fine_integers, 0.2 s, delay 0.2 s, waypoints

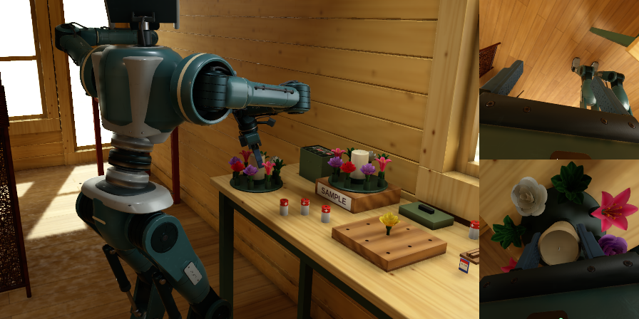R 481 -44 84, 23 -21 -95, -68 -74 0, 56. L 381 439 296, 0 0 -100, 0 -100 0, 110. Base. Camera -777 -1066 595, 71 63 -30, 67 -75 1
48056,-4418,8379,27933,-10850,4375,5556,38121,43894,29625,-31414,-7,-5,11000,0,0,0

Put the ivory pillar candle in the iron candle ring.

48057,-4419,8179,27939,-10847,4371,6547,38134,43904,29622,-31411,-5,4,11000,3,27,2
